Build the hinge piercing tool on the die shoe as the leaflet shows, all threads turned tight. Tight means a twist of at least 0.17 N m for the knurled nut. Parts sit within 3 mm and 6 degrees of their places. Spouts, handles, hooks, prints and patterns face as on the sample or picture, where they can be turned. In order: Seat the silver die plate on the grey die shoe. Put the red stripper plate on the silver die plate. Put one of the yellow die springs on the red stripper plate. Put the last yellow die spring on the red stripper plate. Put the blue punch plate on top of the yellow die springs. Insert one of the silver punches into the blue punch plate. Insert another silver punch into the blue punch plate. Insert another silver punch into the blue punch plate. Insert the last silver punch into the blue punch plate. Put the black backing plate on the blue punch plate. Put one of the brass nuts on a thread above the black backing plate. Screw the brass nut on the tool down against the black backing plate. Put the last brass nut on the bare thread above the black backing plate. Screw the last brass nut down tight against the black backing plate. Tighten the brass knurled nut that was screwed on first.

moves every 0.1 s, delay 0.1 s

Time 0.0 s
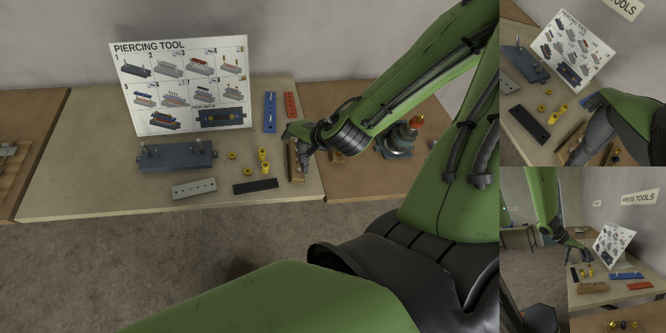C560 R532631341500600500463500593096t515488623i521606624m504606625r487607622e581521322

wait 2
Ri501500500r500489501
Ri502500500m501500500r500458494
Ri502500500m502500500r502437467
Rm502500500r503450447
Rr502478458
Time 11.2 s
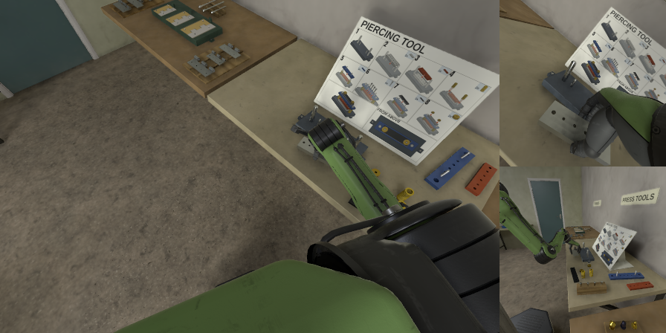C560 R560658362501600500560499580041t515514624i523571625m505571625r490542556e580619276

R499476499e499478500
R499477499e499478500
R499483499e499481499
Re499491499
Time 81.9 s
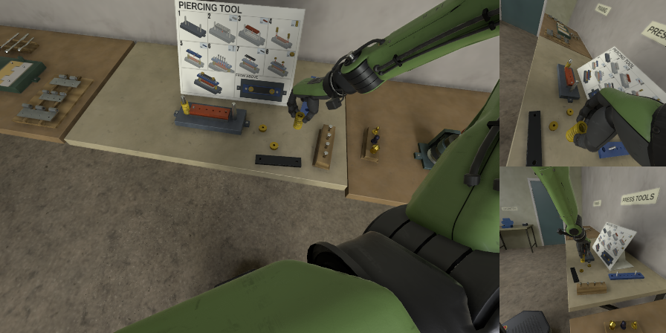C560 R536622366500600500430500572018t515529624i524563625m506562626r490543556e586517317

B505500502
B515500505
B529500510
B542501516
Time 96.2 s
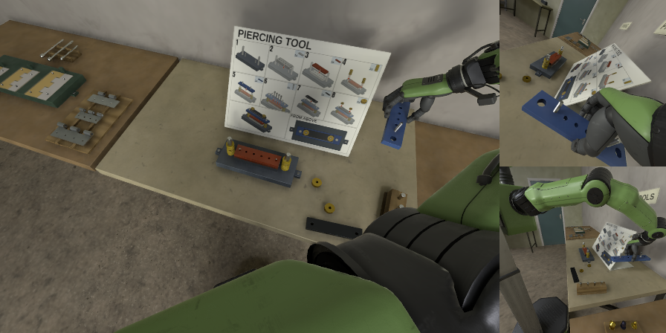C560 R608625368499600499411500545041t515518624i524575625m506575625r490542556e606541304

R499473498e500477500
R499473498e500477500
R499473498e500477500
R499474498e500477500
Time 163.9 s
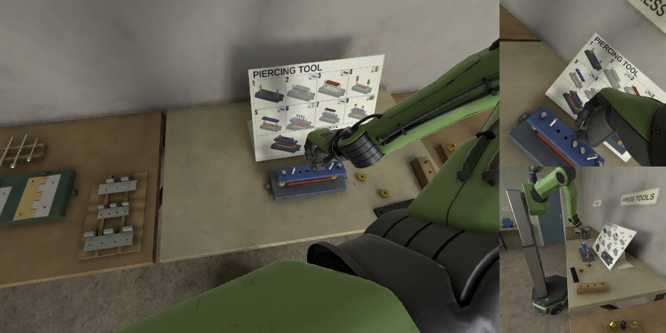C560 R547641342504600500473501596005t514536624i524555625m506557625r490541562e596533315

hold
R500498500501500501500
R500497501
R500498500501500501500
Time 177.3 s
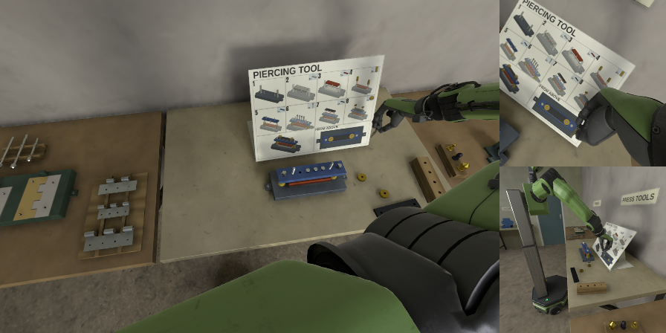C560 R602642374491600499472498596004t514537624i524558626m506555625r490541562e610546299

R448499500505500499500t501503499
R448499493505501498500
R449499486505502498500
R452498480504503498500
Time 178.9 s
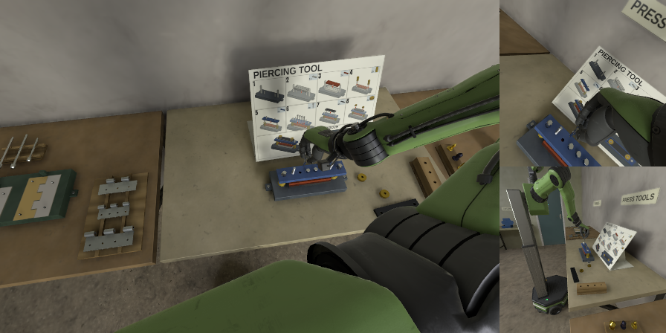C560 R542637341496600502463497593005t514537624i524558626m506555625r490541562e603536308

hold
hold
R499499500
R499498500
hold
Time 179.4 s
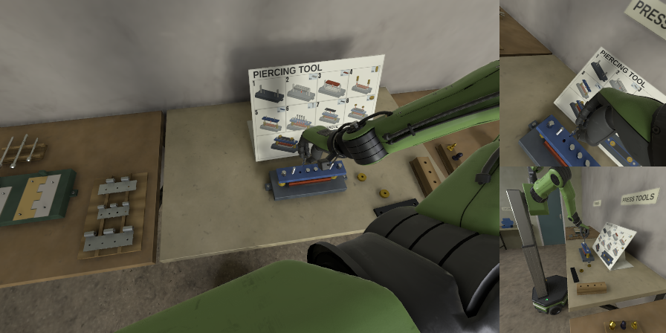C560 R541637341496600501461498592005t514537624i524558626m506555625r490541562e602535309

hold
hold
R500502500
R500508500e500508500
R499516500e500516500
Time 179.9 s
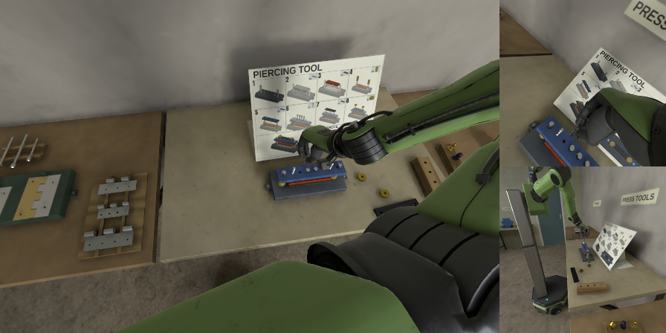C560 R541637341496600501461497592005t514537624i524558626m506555625r490541562e602535309

R499523500e499521501
R499528500e498523502
R499528500e498522502
R499526500e499522501
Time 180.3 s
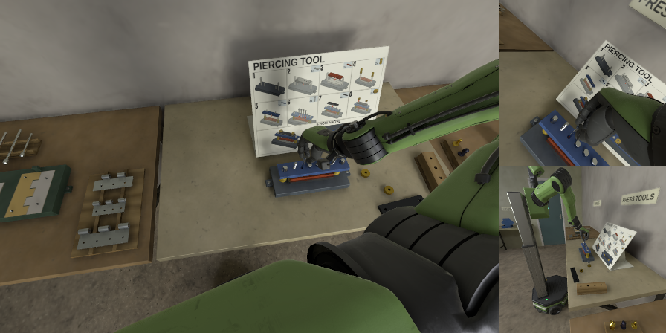C560 R541638341496600500461498592005t514537624i524558626m506555625r490541562e602535309

R499524500e500523500
R498518501t501503500e502522498
R498509501e501513499
R499502500m500499499
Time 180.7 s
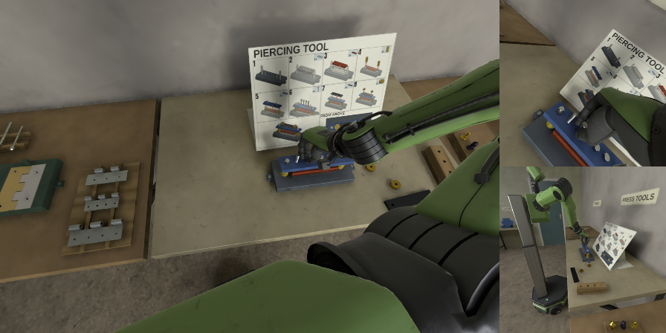C560 R541637341496600501461498592001t515539624i523557625m506554625r490541562e602535309

Rt500502499m500498499
Ri500498500
Rt500503499
Rt500502499m500499500
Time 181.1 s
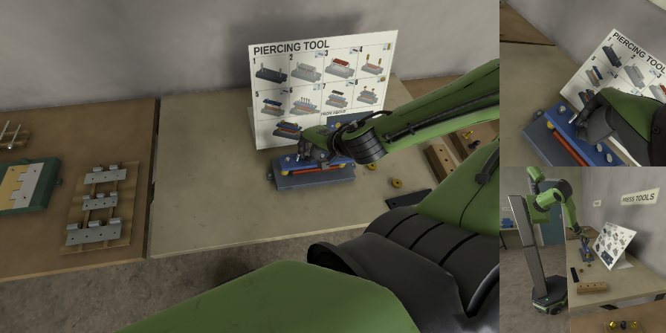C560 R541637341496600501461497592001t515539624i523556625m506554624r490541562e602535309

Rt500501500i500499500
Rt500499500i500501500m500501500
Rt500498500i500503500m500502500
Rt500497500i500504500m500504500
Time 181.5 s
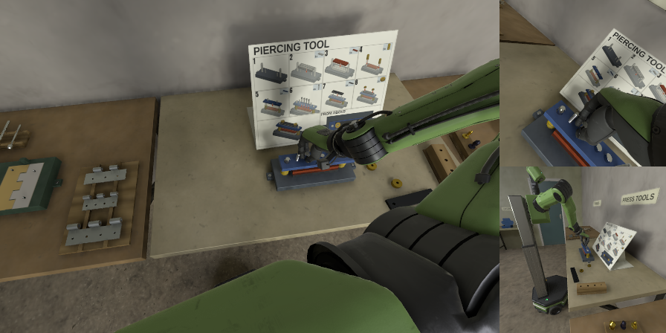C560 R541637341496600501461497592001t515539624i524557626m506554625r490541562e602535309

Rt500495500i500505500m500505500
Rt500491500i500508500m500509500r500500502
Rr500499503
Ri500503500m500506501r500499503
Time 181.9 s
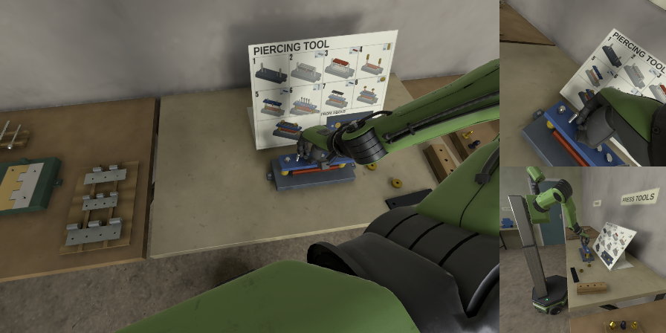C560 R541637341496600501461497592012t515534624i524562626m506560625r490541562e602535309

hold
Rr500500501
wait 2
R500499500
R500495500e501495499
R500487500e501488499
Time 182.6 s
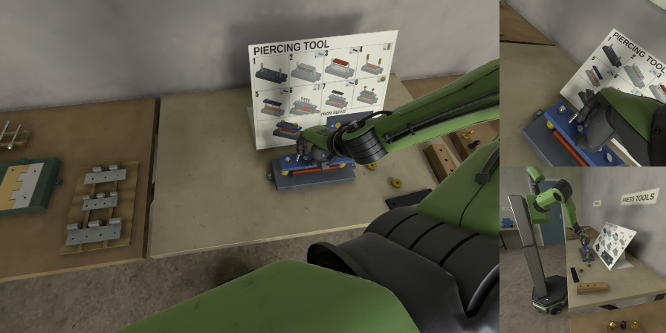C560 R541637341496600501461497592022t515529624i524565626m506565626r490540566e602535309

R500480500e501481499
R500475499e501479499
R500470499e502478498
R501471500e501478498
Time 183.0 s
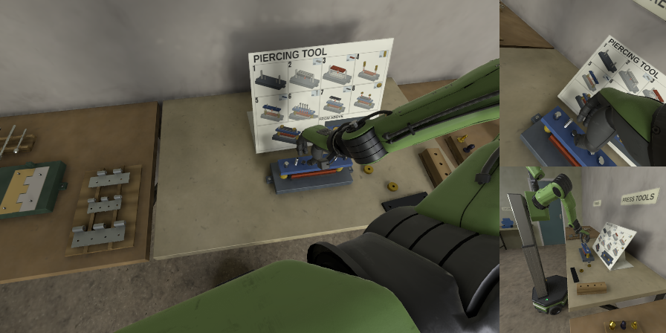C560 R541637341496600502461497592022t515529624i524565626m506565626r490540566e602535309

R502475500e500478499
R502476500e500478500
R502475499e500478500
R502475500e500478500
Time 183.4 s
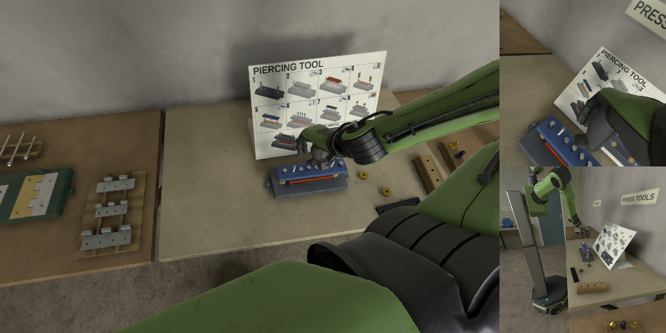C560 R541636341496600503462496592022t515529624i524565626m506565626r490540566e602535308

R502474499e500478500
R501475499e500478500
R501477499e500478500
R502482500e499479501
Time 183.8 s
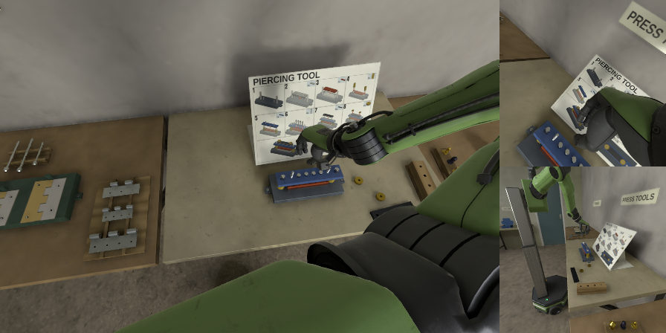C560 R541636341496600503462496592022t515529624i524565626m506565626r490540566e602535308

R501490500e499487501
R500497500
hold
hold
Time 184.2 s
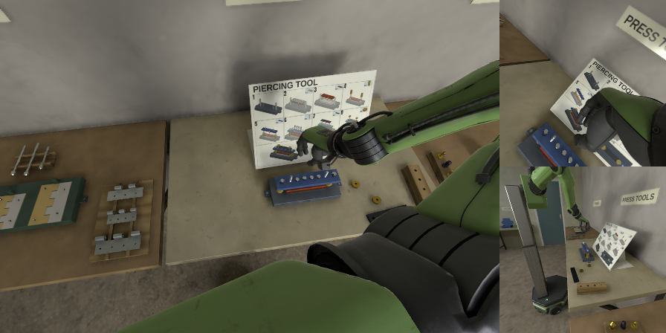C560 R541637341496600501461497592022t515529624i524565626m506565626r490540566e602535309

hold
hold
Rt500495501i499506501m500497497
Rt500483503i498519503m499485486
Rt500470501i497532500m499479469
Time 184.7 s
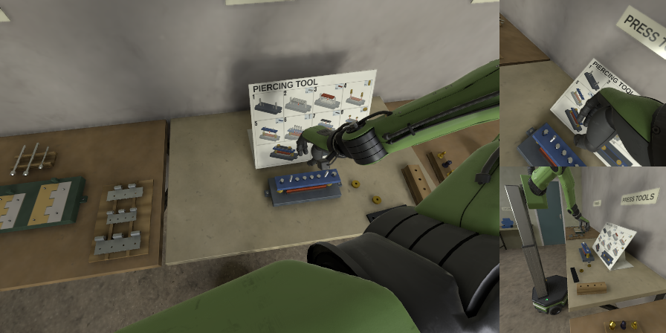C560 R541637341496600501461497592023t515528624i523567626m506565625r490540566e602535309

Rt501466498i494532497m500483457
Rt501475496i494521495m501493469
Ri495509497m501500482
Rm501501493
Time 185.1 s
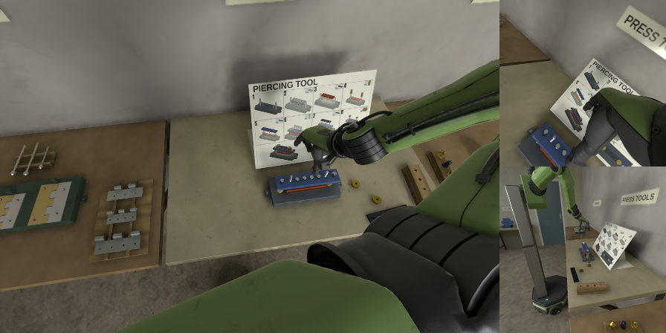C560 R541637341496600501461497592066t515492624i518603625m505543581r490540566e602535309

hold
hold
hold
hold
R506503498501502499500t500512502i500494501
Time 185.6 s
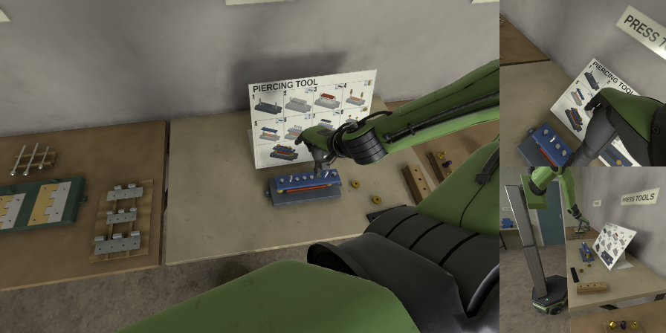C560 R541637341496600501461497592071t515488623i515603624m506544574r490540566e602535309

R513508496501504499500t500516501i500488501
R522515493501506498500t500516497i500489500
R529520492501508497500t500512491i500494498
R534525493500508496500t501513484i500492489
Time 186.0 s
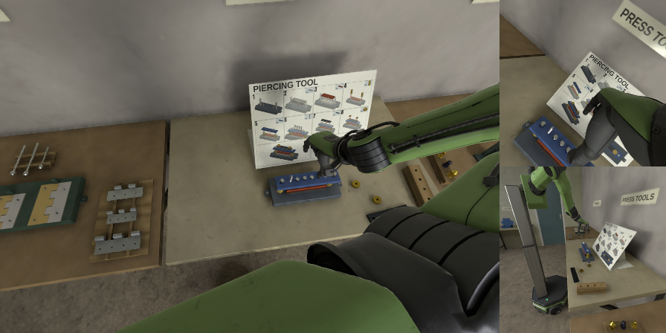C560 R548642339499600503467497595047t515505622i515590626m506544574r490540566e607541303

R538529495498507496500t500510486i500488482
R539531500497504497500t500505491i501490484
R540531505497501498500t499502498i500500501
R541529508496497500500t500503499i499502504m500500498r500500498
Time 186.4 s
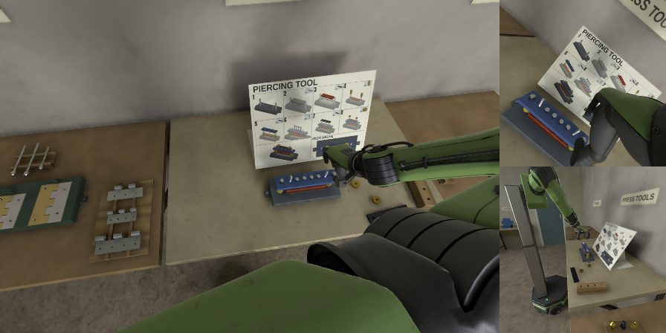C560 R564654338503600500475501597029t516516607i516578608m506544574r490540566e615552291

R543527508496494501500t500501499i500500498m499500500r500500501
R545523504496493502500t500502499i500496494m500500498r500500499
R546521497495493503500i501497496m500500498r500500498
R546518489495493503500t500499500i500499498m500500501r500500501
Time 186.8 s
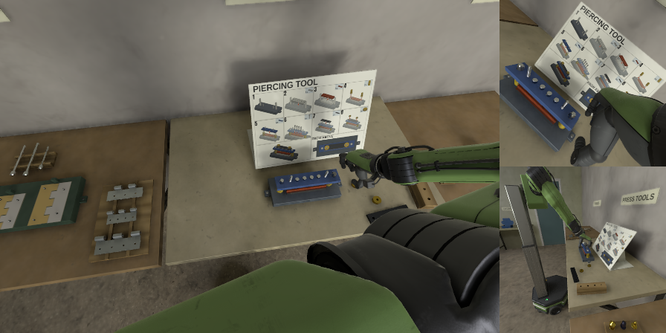C560 R583665340502600494467506594027t516518606i516577609m506544573r490540565e617556286

R545517484496493503500t500501500i500500499m500500501r500500501
R543515478496495503500t500499500i500500499m500500502r500500502
R541514474497497502500
R539514471500499502500
